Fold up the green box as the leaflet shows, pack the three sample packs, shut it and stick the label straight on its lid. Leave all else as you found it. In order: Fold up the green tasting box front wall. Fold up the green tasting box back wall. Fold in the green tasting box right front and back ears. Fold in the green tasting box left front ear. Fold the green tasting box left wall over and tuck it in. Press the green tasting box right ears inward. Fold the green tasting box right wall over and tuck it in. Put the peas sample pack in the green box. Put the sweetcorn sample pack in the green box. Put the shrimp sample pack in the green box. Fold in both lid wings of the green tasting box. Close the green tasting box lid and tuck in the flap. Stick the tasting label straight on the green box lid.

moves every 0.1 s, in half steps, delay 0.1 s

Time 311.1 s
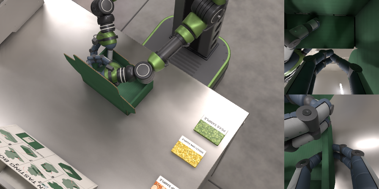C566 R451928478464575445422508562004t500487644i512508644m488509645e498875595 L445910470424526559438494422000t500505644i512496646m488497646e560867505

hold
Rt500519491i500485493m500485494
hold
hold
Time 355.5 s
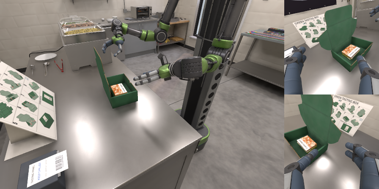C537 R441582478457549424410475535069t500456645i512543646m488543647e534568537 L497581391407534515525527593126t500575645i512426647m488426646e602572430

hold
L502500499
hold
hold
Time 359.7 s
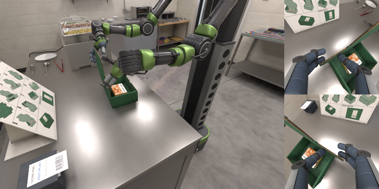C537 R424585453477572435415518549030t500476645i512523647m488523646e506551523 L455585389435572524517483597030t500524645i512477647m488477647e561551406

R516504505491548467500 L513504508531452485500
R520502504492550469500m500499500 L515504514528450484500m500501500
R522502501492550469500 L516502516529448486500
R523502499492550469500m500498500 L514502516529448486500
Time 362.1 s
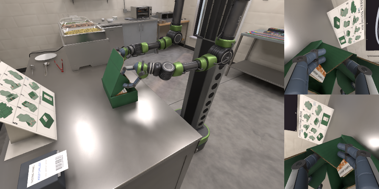C537 R449596456432545442507583556029t500476646i512523647m488522646e563573539 L472596406412545484453417529030t500524645i512477647m488478647e610573440

R521536518482502534500 L529538505484498535500
R511520513
R503506508495502510500 L508508497
Rm500499500 Lt500496499
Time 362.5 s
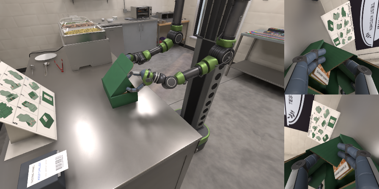C537 R453602458425525439491588547030t500476646i512523647m488523646e564573540 L477602408405525481469412537030t500524646i512477647m488477646e611573440

hold
hold
R503504503522496528500t500502499i500494499m500501500
R506510504548492556500t500501500i500494500
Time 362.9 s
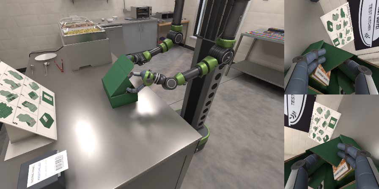C537 R453602458425524439490587547030t500475646i512523647m488523646e564573540 L477602408405524480470413538030t500524646i512477647m488477646e611573440

R509518503570490578500 Lm500502500
R511520503579488585500i500495500 L502498499
R511520503578488584500t500499500i500495500 Lt500496499
R509518501572488577500i500495500
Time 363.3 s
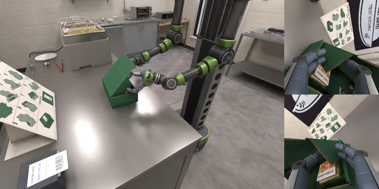C537 R454604459420517442464564568027t500476645i512518647m488523646e563573540 L477602407405524480470412538030t500524646i512477647m488477647e611573440

R507516502559490563500i500495500
R506510500543492547500i500495500 Lt500497499
R504506501526496527500i500495500
Ri500495500
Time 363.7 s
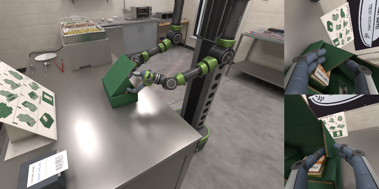C537 R455607459419504441441508581025t500475645i512512647m488523646e562573539 L477602407405524480470412538030t500523645i512477647m488477647e611573440

Ri500495500
Rt500504499i500497499m500498500
Rt500514495i500491495m500490497
R503498501500500500500t500523491i500484492m500483495 Lt500498499
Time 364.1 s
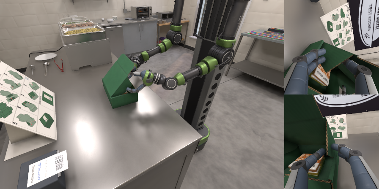C537 R455608459420502441441501580022t500476645i512507647m488523646e562573539 L477602407405524480470412538030t500523645i512477647m488477647e611573440

Rt500522490i500483491m500482494 Lm500502499
Rt500516493i500484492m500486495
R504498499i500482492
R508498497501502502500t500515494i500481491m500496499
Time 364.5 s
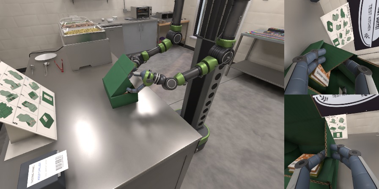C537 R455608459420503441441501580000t500488641i512503645m488506641e562573539 L477602407405524480470412537030t500524645i512477647m488477646e611573440

hold
R508500497t500515493i500480490m500496499 Lm500501500
Rt500516493i500478489m500495498 Lt500499500
hold
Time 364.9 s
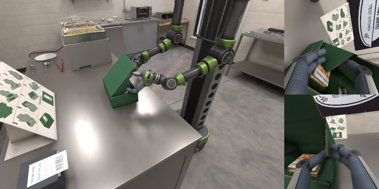C537 R456607459419502442442501581000t500489642i512504646m488505641e563573540 L477602407405524480470412537029t500523645i512477647m488477646e611573440

hold
hold
L505500503481502500500t500502500i500498499m500499500
L509502503460506501500m500498500
L514504504436508498500i500498500
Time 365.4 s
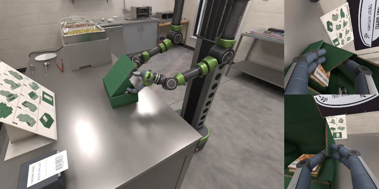C537 R456608459419502442442501581000t500489642i512504646m488505641e563573540 L477602407405524480470413540029t500523645i512477647m488477646e611573440

L516506503421510497500t500502500
L521506506423510496500
L523504507432510497500
L526502508439508499500
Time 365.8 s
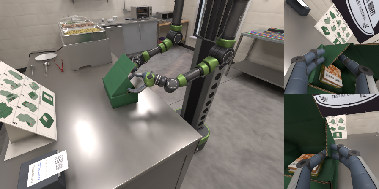C537 R456608459419502442442501581000t500489642i512504646m488505641e563573540 L479603408404516476472436572034t500526645i512475647m488475646e611573440

L526502508442508498500
R508504499499500503500 L526502508442506498500
R513508500498502507500i500477487m500494498 L526504508444506497500
R513512500497502509500 L527502506444506497500
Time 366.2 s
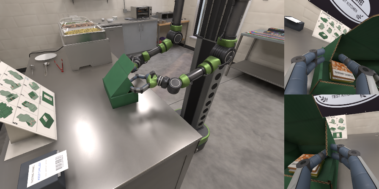C537 R456608459419501442442501581000t500489642i512504646m488505641e563573540 L483603409403509476475466590035t500526645i512475647m488475646e614573442

R511514501496502512500 L533498497447506499500
R507514502496500512500 L546490468460506499500
R507514502496500512500 L557474443477504495500
R504512501 L558438458496508476500
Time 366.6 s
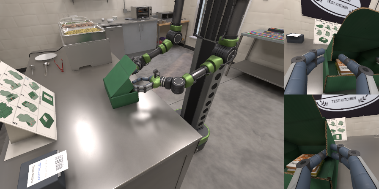C537 R457609459418495443443500582000t500489643i512504646m488505642e562573539 L489603409403503478478495597035t500526645i512475647m488475646e618573444

L554402492508512455500
R503504501 L542378526511514437500
L533372542513512430500
L508380550512508429500
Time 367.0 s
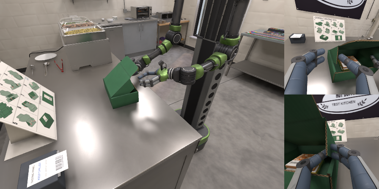C537 R458611459418491443443499582000t500489643i512504646m488505642e561573538 L497590405404523485484499599035t500526645i512475647m488475646e622572449

L480392555511502431500
L451408561510498434500
L431424565508494436500
L416448570507492439500
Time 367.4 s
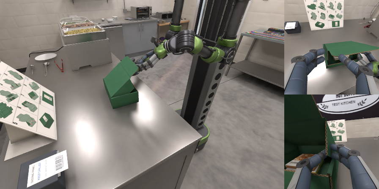C537 R458611459418491443443499582000t500489643i512504646m488505642e560573538 L496573415420560491487498599035t500526645i512475647m488475646e612573441

L410470576508492441500
L409498581509490444500
L415518579508490449500
L440522560507492464500
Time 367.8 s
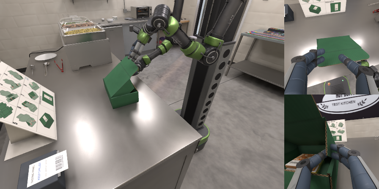C537 R457611459418491443443499582000t500489643i512504646m488505642e561573538 L481567426446584491482500598035t500526645i512475647m488475646e583569433

L469514534504496480500
hold
hold
hold
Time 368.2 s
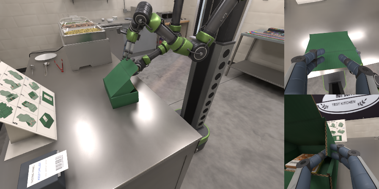C537 R457611459418491443443499582000t500489643i512504646m488505642e561573539 L473571434462592491478500598035t500526645i512475647m488475646e572564434

hold
R503504501 L511510503
L523522507
L530532509500502500500
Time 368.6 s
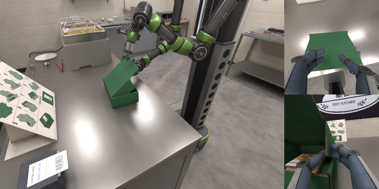C537 R457611459418491443443499582000t500489643i512504646m488505642e561573538 L474571434461592491478500598035t500526645i512475647m488475646e572564434

R503504501 L535534509499504503500
L540540512498506513500
L545548515496510525500
L546558516495516535500
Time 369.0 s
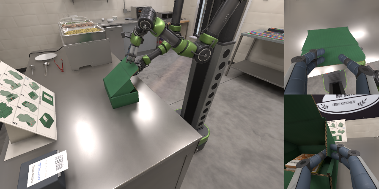C537 R457611459418491443443499582000t500489643i512504646m488505642e561573538 L479577436459591492480500598035t500526645i512475647m488475646e580568435

L542564513495518542500
L532568508495520548500
L522566503497518554500
L512560498496516558500m500501501
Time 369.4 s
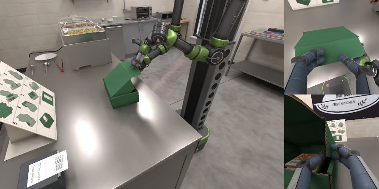C537 R458611459418491443443499582000t500489643i512504646m488505642e560573538 L485586438439579494490500600035t500526645i512475647m488474646e600573438

L503554495499514559500
L495548491499512561500
Rt500515493i500477487m500494497 L489544487502512563500
L482538485502510563500
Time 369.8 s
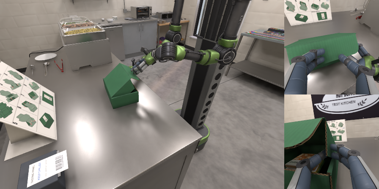C537 R458611459418491443443499582000t500489643i512504646m488505642e560573538 L485594438416554500500500600035t500526645i512475647m488475647e615573441

L480534484503508560500
L482522485502504544500
L491510491501500521500
L503494501499498490500
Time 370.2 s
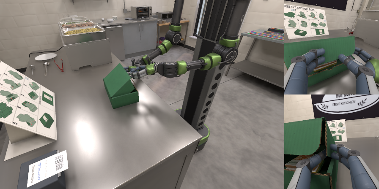C537 R458611459418491443443499582000t500489643i512503646m488505642e560573538 L482599436403524505505500600034t500526645i512475647m488477646e617573442

L511482509499496466500m500497501
L517474513499494452500m500496501
L516470511499490448500m500496501
L513472508499490454500m500496501
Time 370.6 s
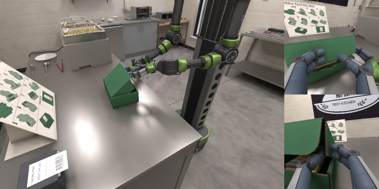C537 R458611459418491443443499582000t500489643i512503646m488505642e560573538 L484598437407536503503500600033t500526645i512475647m488477646e618573442

Rt500517492i500475486m500493496 L509478503499490466500m500496501
L504486501499494479500m500496501
Lm500496501
hold
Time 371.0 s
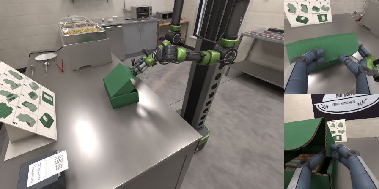C537 R457611459418491443443499582000t500489643i512503646m488504642e560573538 L485594438417555498498500600034t500526645i512475647m488476647e616573441

hold
hold
R502500499t500513494i500481490m500495498
R507496502500500500500t500504498i500493497m500498499
R529496511t500499500i500501500m500501500 Lm500497500
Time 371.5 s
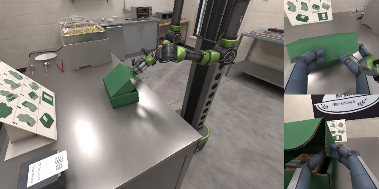C537 R458611459418491443443499582000t500489643i512503646m488504642e560573538 L485594438418557498498500600035t500526645i512475647m488475647e615573441

R554496522t500498500i500502500m500502500
R576496532t500497500i500503500m500503500
R577496540t500496500i500503499m500504500
R549494553t500490501i500516499m500512502
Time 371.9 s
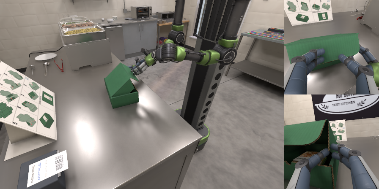C537 R466611462418492443443499582004t500486643i512506647m488507642e567573542 L485594437418557498497500600035t500526645i512475647m488474647e615573441

R512492568t500493501i500515500m500512503 L503500501m500499500
R484492577t500496502m500510504
R470484573499500498500i500505501
R460446537502492480500t500500501m500503501 Lm500500501
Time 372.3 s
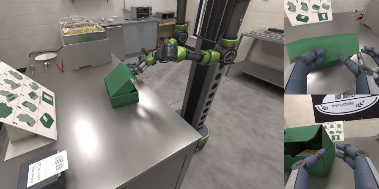C537 R468609473419491443443499582024t500478645i512520646m488519646e575573544 L486594438418557498498501600035t500526645i512475647m488473646e615573441

R454404494504486463500
R456392468508484455500m500501500 Lm500501501
R463404460511486456500
R468424454511488456500
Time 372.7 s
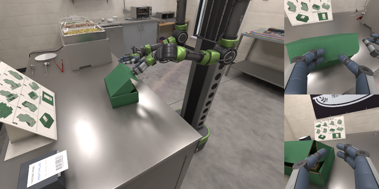C537 R461596473423509437437508577025t500478645i512521647m488520646e575573543 L486594438418557498497501600035t500526645i512475647m488474647e615573441

R467440446513488456500 Lm500501500
R470458434516488453500
R474476422521488449500
R479498393528490438500 Lm500501500
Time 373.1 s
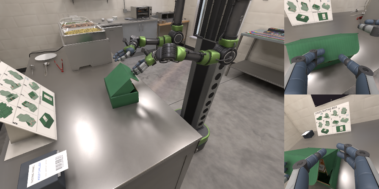C537 R455587463433533433435518574025t500478645i512521647m488521646e565573540 L486594438418557498497501600035t500526645i512475647m488474647e615573441

R487514365537496429500 Lm500501499
R494522344544506422500
R504522336549516420500 Lm500501499
R513516342551524424500
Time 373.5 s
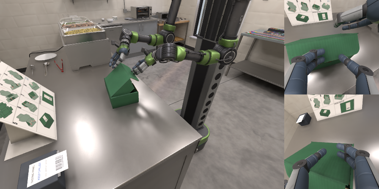C537 R453591441455570444444527578025t500478645i512521647m488521646e545571530 L485594438418557498497501600034t500526645i512475647m488475646e615573441

R516510360547524434500
R515504406534518455500 Lm500500501
R510500453
R506498487 Lm500499501
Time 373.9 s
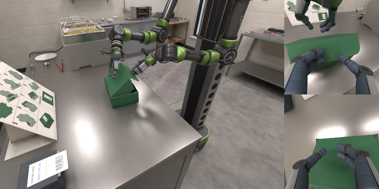C537 R455593420478593469463522590025t500478645i512521647m488521646e527560509 L485594437418557498497500600034t500526645i512475647m488477646e615573441

Lm500498501
Lm500498501
hold
Lm500498500
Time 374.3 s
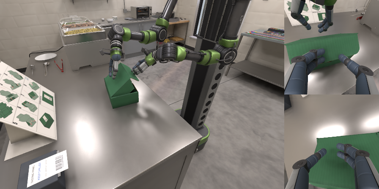C537 R456593419480593470464522591025t500478645i512521647m488521646e526559507 L486594438418557498498501600034t500526645i512475647m488476647e616573441

R505504503500502500500 L502500499501502502500
R513512508500506500500 L506500498501506504500
R519518513500508500500 L508504497501510508500
R519518513 L505510496501510515500
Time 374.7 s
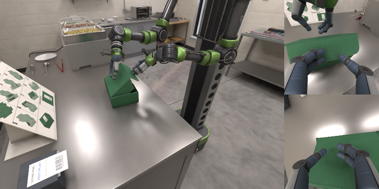C537 R457595419479593470466522591025t500478645i512521647m488521646e527559508 L486594437417556499499500600034t500526645i512475647m488476646e616573441

R516514509 L503516497500508519500m500497501
R510508505 L501520497501504521500
R507506502 L497524497501506527500
R507508502 L492532494503508539500
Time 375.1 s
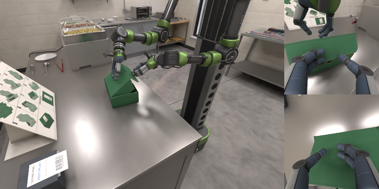C537 R459596421479593471467522592025t500478645i512521647m488520646e529561510 L486596437412548503504500600034t500526645i512475647m488476646e617573442

R507508502m500501501 L489534491503508547500m500496501
R508508504 L486532490504506549500
R508506504 L486526490503502546500
R508508504 L487518492502500537500
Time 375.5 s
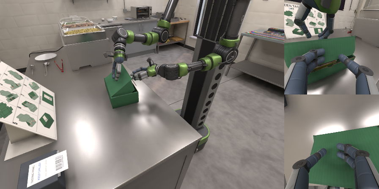C537 R459598421478593471467521592025t500478645i512521647m488520646e530562510 L484602436403523508508500600034t500526645i512475647m488476646e617573442

R509508503 L489514493501498529500m500496502
R509510503m500502501 L494510496501500523500m500495502
L497506499501500516500m500494502
L498500501
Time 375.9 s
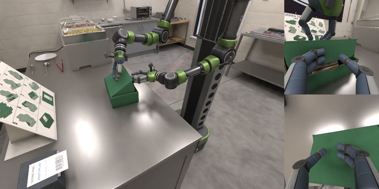C537 R460598421478593471467521592025t500478645i512521647m488520646e531562511 L483604435401506508508500600033t500526645i512475647m488477646e614573441

Rm500503501 Lm500493502
hold
Lm500492502
hold
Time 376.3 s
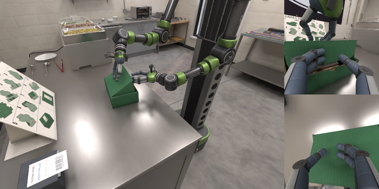C537 R460599421478593471467521592025t500478645i512521647m488520646e531562511 L483605435400504508508500600034t500526645i512475647m488477646e614573441

Rm500503501 Lm500492502
R507508502 L498500501499502503500
R509510503m500504501 L500504500499502504500m500491502
R511514503 L501508502
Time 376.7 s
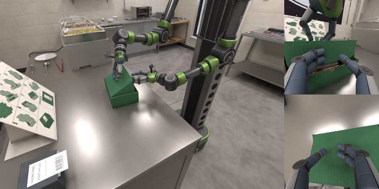C537 R460599421478593471467521592025t500478645i512521647m488520646e531562511 L483605435400503508508500600034t500526645i512475647m488476647e614573441

R511516503 L503510503
R512516504 L504514505m500492501
R512518504 L506514504
R512518504 L508508506
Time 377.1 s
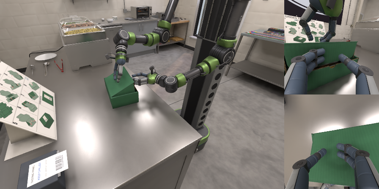C537 R461600421478593471467521592025t500478645i512521647m488521646e532563511 L484607435400502508508500600035t500526645i512475647m488474647e613573441

R513522506 L513500506
R515524506 L525490513
R515528506 L539484516m500495501
R513528506 L552478523
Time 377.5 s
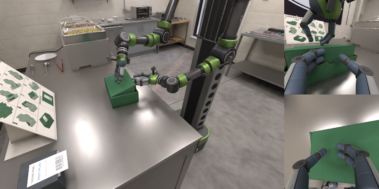C537 R463604422478593471467521592025t500478645i512521647m488521646e533564512 L487608436400502508508500600036t500526645i512475647m488471647e615573442

R510530505 L559480527m500503500
R508532506 L547484520m500505499
R508536504 Lm500506499
R505528503
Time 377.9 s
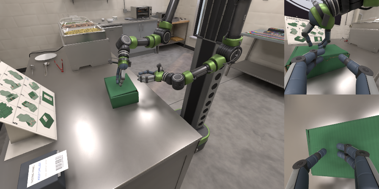C537 R464608422479593471467521592025t500478645i512521647m488521646e534564513 L495605439400502508508500600036t500526645i512475647m488472647e624572445

hold
R501510502m500503502
hold
hold
R502500499t500508500i500491500m500495502 Lt500499500i500502500m500502500
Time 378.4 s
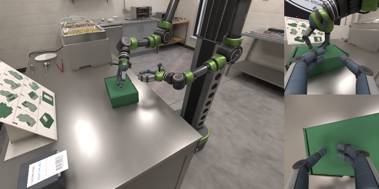C537 R464610423479593471467521592025t500478645i512521647m488520646e534564513 L495605440400502508508500600035t500526645i512475647m488475647e625572445

R503486501t500503499i500498499m500501500 Lt500493498i500507498m500507498
R501462508t500510496i500492497m500493498 Lt500499500i500502500m500502500
R495438516t500518492i500485494m500485494 L502498493497498499500t500492498i500507498m500507498
R496440518499496498500t500524488i500480492m500480492 L506500449484492495500t500501502i500499501m500499501
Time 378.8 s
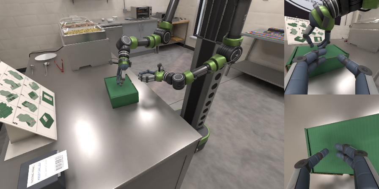C537 R464607423479593471467521592013t500485643i512515645m488517645e534565513 L495605439400502508508500600027t500523644i512479646m488478646e625572445

R498460513500490494500t500496503i500502502m500502502 L511502399470486487500t500496499i500503499m500503499
R501476508499488490500t500492506i500504504m500504504 L514504358458482480500t500503501i500497501m500498501
R501484504498486488500t500491507m500504505 L515506341454482477500i500498501
R501488504498486488500t500500501i500499500m500499500 L515506337454480475500m500498501
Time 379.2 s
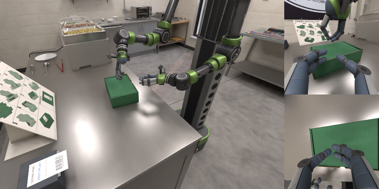C537 R464600425484594469464523590003t500490644i512510646m488511645e532564513 L497605423400510500502517599025t500521644i512480646m488480646e624572447

R501488504498486488500t500513494i500490496m500490496 L515506337453480473500t500501501
R502488506500486487500t500502499i500498499m500498499 L517506336451480472500
R502486506500486487500t500506498i500496499m500495499 L518506338451480472500
R503486503498486488500t500494503i500504502m500504502 L520508337453480472500
